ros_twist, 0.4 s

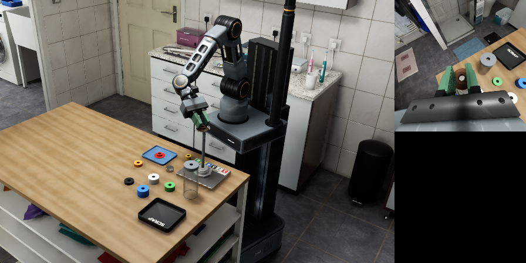R 449 231 259, 10 85 -51, 99 -12 0, 23. Base. Camera 1338 1299 1001, -55 -68 -49, -79 62 3

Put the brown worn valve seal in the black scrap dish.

twist: {linear: {x: 0.168, y: 0.033, z: -0.075}, angular: {x: -0.08, y: 0.02, z: -0.13}}
gripper: {position: 0.017}
cmd_vel: {linear: {x: 0.000, y: 0.000}, angular: {z: 0.000}}
